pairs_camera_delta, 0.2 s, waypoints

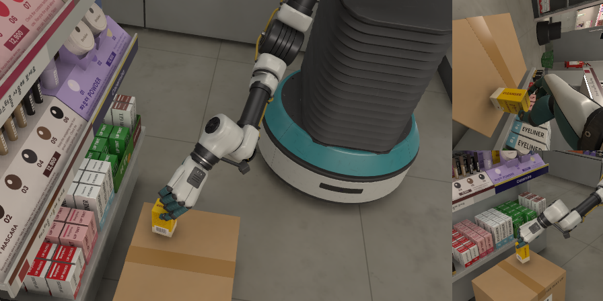R -143 133 1026, -71 47 53, -7 70 -71, 22, tips 15 22 125, 16 72 125, 6 45 62, -10 42 56, -22 42 51. Camera 1146, 10 -71 -70

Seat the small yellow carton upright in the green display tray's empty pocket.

position x=+8 y=-3 z=+5 rotation rx=-1.3 ry=+5.4 rz=+5.4 grip=-15 thumb thumb_x=+1 thumb_y=+12 thumb_z=-2 index index_x=+1 index_y=-12 index_z=-2 middle middle_x=+0 middle_y=+0 middle_z=+0 ring ring_x=+0 ring_y=+0 ring_z=+0 little little_x=+1 little_y=+0 little_z=+0
